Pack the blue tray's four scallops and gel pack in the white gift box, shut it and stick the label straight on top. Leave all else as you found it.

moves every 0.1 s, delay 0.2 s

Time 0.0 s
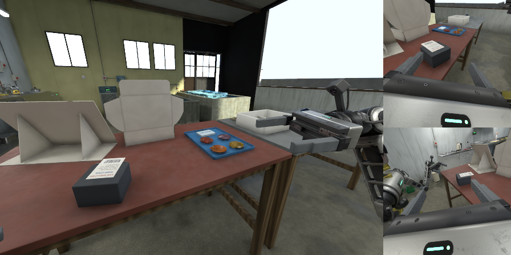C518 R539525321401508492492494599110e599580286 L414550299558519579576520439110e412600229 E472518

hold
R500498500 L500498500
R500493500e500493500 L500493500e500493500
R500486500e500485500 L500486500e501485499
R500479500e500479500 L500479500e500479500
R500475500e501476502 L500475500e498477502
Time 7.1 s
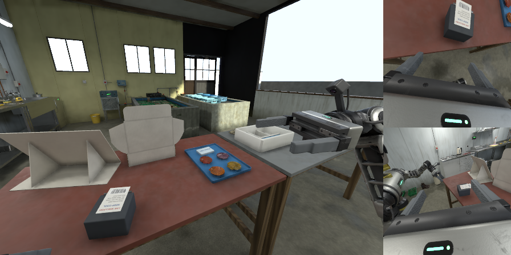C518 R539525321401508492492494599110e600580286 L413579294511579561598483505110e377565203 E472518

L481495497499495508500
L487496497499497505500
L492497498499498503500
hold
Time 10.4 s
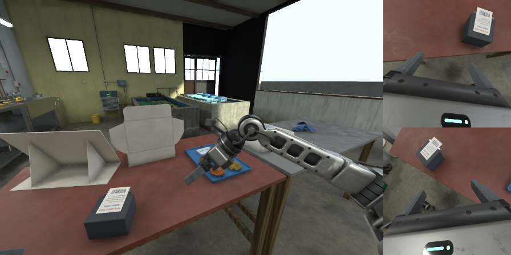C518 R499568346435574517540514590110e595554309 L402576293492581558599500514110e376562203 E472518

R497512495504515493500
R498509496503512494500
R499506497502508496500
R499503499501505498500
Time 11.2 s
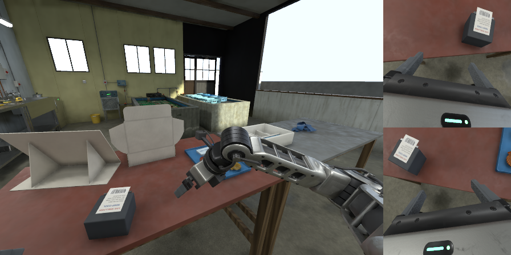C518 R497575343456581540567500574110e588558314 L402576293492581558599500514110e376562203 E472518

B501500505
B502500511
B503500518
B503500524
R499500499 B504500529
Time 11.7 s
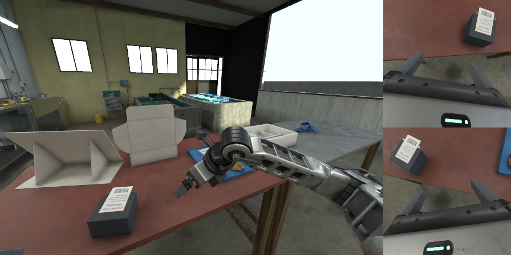C518 R497575343456581539567500574110e588558314 L402576292492581558599500514110e376562204 E472518

B505500535
R499500500 L499500500 B506500540
B507500546
B508501551
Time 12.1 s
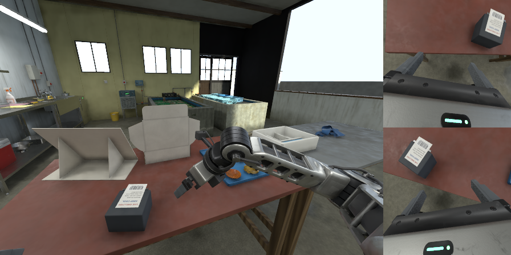C518 R496575343456581539567500574110e589558313 L402576292492581558599500514110e376562205 E472518

B509501556
B509501560
L500500499 B509500564
B510500568
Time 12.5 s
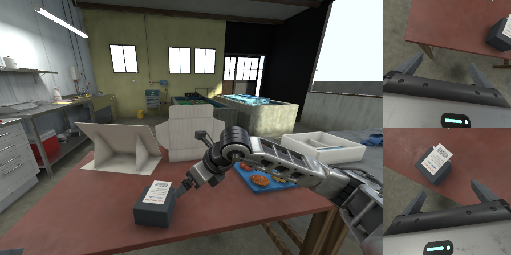C518 R496575343456581539567500574110e590558312 L402575292492581558599500514110e376562205 E472518

R499500500 B511501572
B511501575
B511501578
B512501580
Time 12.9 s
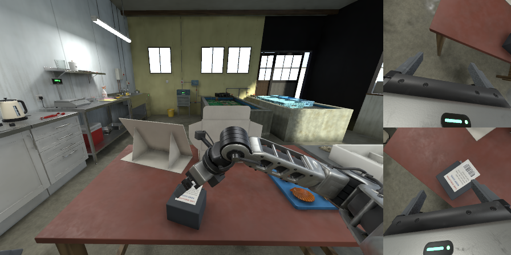C518 R496575343456581539567500574110e590558312 L402575292492581558599500514110e376562206 E472518

B513501582
L499501500 B513501584
B513501586
B513501587
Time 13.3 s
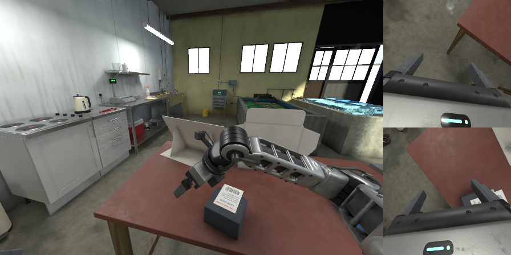C518 R496576343456581539567500574110e590558311 L402575292492581558599500514110e376562206 E472518

B513501587
B512501586
B512501586
B513501586
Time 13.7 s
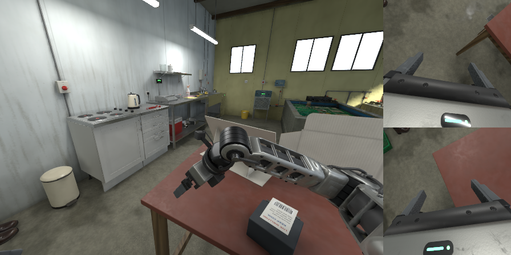C518 R496576343456581539567500574110e590558311 L402576292492581558599500514110e375562206 E472518

B513501585
B512501582
B512501580
B512501578
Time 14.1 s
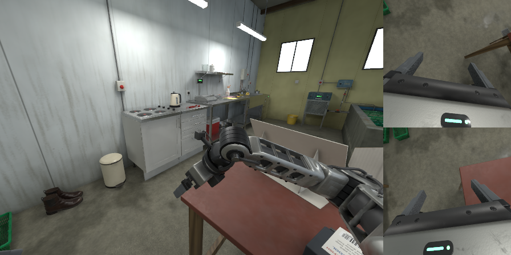C518 R496576343456581539567500574110e587558315 L402576292492581558599500514110e376562202 E472518

B511501575
B510500572
B510500569
B510500565
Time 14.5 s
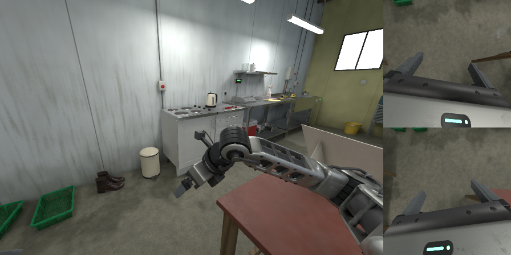C518 R496576343456581539567500574110e590558312 L402576292492581558599499514110e376562205 E472518

B509501560
B508501555
L501500500 B508501551
R501500500 B507500546
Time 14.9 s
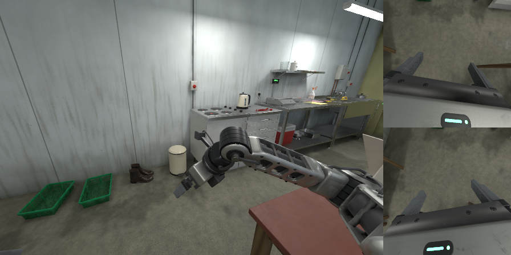C518 R496576343456581539567500574110e589558313 L402576292492581558599500514110e376562205 E472518

B506500540
B505500535
B505500529
L500500501 B504500524
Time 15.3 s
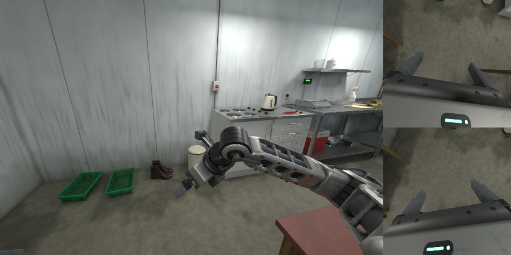C518 R496575343456581539567500574110e588558313 L402576292492581558599500514110e376562204 E472518

R501500500 B503500518
B501500512
hold
B502500500
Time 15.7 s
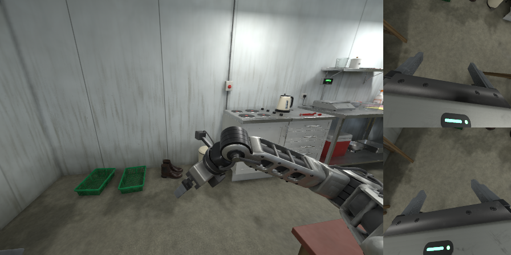C518 R497575343456581539567500574110e588558314 L402576292492581558599500514110e376562203 E472518

B506500496
L500500501 B512500492
B518500487
B524500483
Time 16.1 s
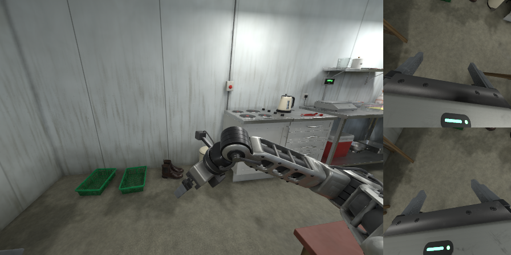C518 R497575343456581539567500574110e587558315 L402575293492581558599500514110e376562203 E472518

B530499480
R501500501 B535499477
B539499473
L500500501 B544499470
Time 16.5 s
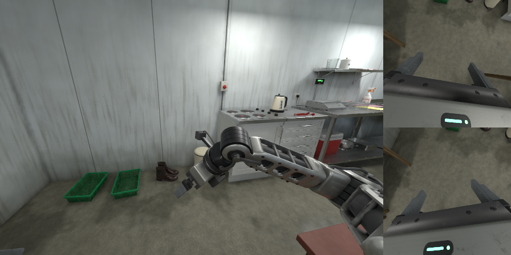C518 R497575343456581540567500574110e588558314 L402575293492581558599500514110e377562201 E472518

B549499466
B553498463
R500501500 B557498461
B561498459
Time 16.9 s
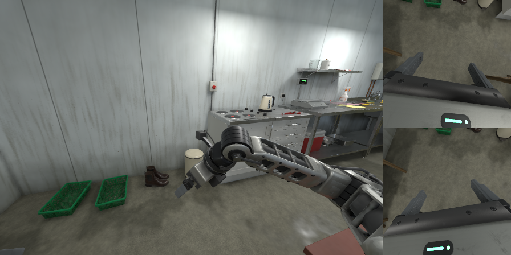C518 R497575343456581539567500574110e588557313 L402575293492581558599500514110e377562199 E472518

B564497456
L500501501 B567497454
B569497452
B571497451
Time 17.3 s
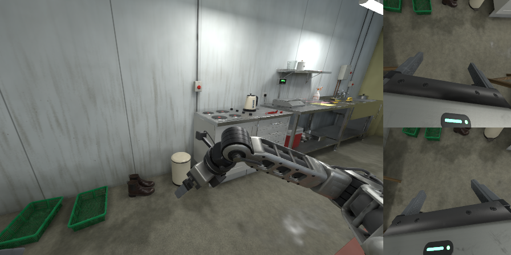C518 R497575343456581539567500574110e588558312 L402576293492581558599500514110e378562198 E472518

B573496450
B574496449
B575496448
B575497448
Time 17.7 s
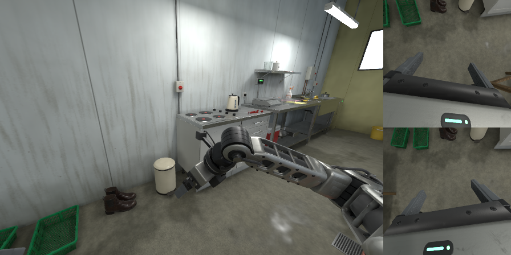C518 R497575343456581539567500574110e588558312 L402576293492581558599500514110e378562198 E472518

B575497449
B574497449
L501499500 B573496449
B572496450
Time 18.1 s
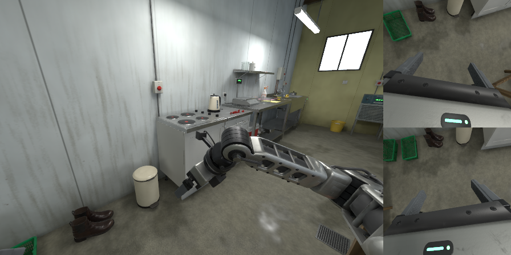C518 R497575343456581539567500574110e588558312 L402576293492581558599500514110e378562198 E472518

B570497452
L500500500 B567498454
B564498456
B561497458
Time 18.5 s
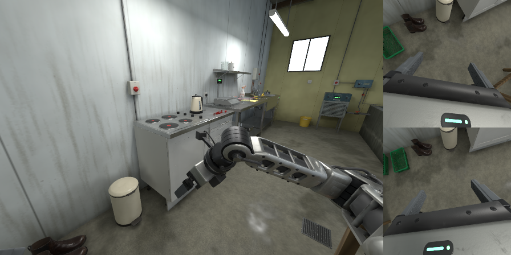C518 R497576343456581539567500574110e588557312 L402576293492581558599500514110e378562198 E472518

B558497460
B554498463
B550499466
B545499469
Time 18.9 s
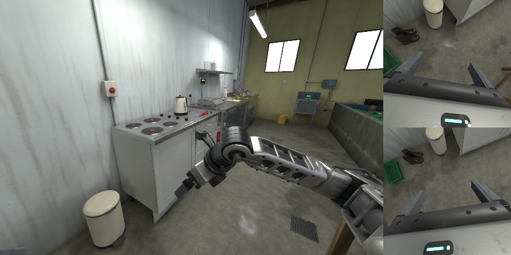C518 R497576343456581539567500574110e588557314 L402576293492581558599500514110e376562203 E472518

B540499472
B535499475
L500500499 B530499479
B525500483
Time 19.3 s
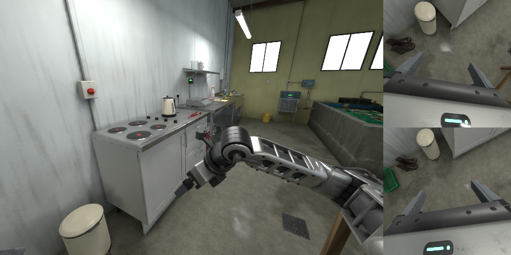C518 R497576343456581539567500574110e588557313 L402576293492581558599500514110e377562201 E472518

R499500500 B519500487
B514500491
L500499499 B508500495
hold
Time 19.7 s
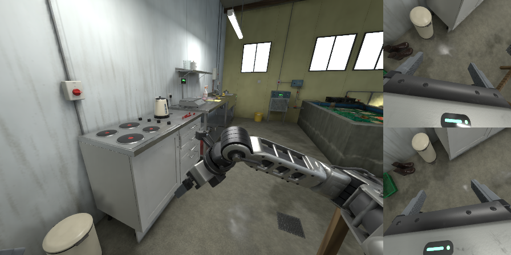C518 R497576343456581539567500574110e588558314 L402576293492581558599500514110e376562202 E472518

R500499499
hold
hold
hold
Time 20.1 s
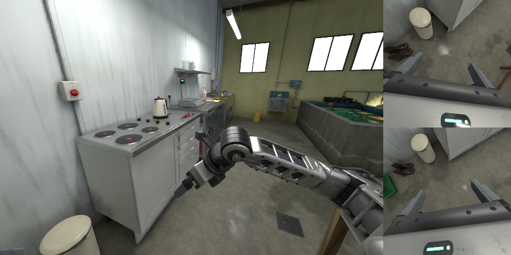C518 R497575343456581539567500574110e587558315 L402575293492581558599500514110e376562204 E472518

B504500494
B511500482
B521499466
R501501501 L500501502 B530499452
B536498441
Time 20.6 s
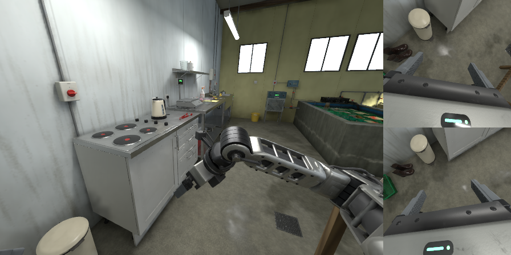C518 R497575343456581540567500574110e587558315 L402575293492581558599500514110e376562204 E472518

B541498433
R501500501 L501500501 B544497428
B544497427
B542497430
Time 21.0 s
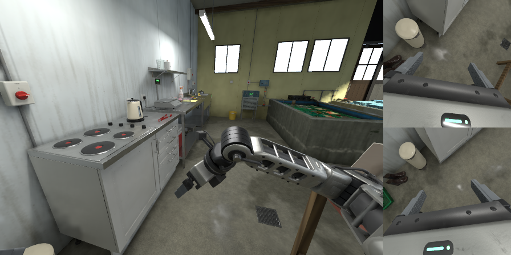C518 R497575343456581540567500574110e588558314 L402576293492581558599500514110e376562204 E472518

B538498437
B533498447
L500499499 B525499459
R500500499 B516499472
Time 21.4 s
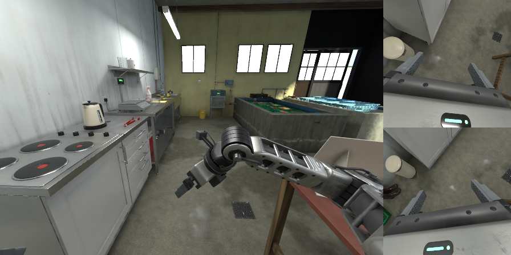C518 R497575343456581539567500574110e588557314 L402576293492581558599500514110e376562204 E472518

L500499498 B507500487
R499499499 B503500497
L499500498 B505500499
R499500500 B511500496
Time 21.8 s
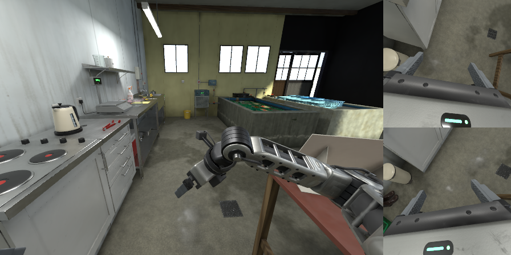C518 R497576343456581539567500574110e588557314 L402575293492581558599500514110e376562204 E472518

B516500492
B521500490
B526500488
L500500501 B531500486
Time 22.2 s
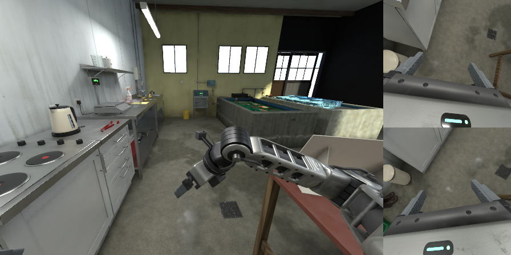C518 R497575343456581539567500574110e588558314 L402575292492581558599500514110e376562203 E472518

B535499483
B539499482
B543499480
B546499478
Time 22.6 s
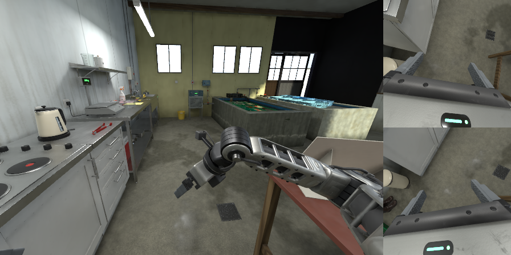C518 R497575343456581539567500574110e588558314 L402575293492581558599500514110e376562203 E472518

B550499476
B554499475
B558499473
L500501501 B560498471
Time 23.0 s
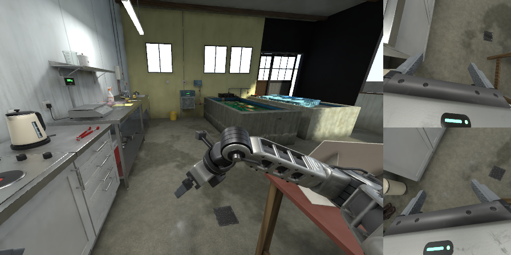C518 R497575343456581539567500574110e587558316 L402575293492581558599500514110e374562207 E472518

B563498470
R501500501 B566498469
B568498468
B570498467
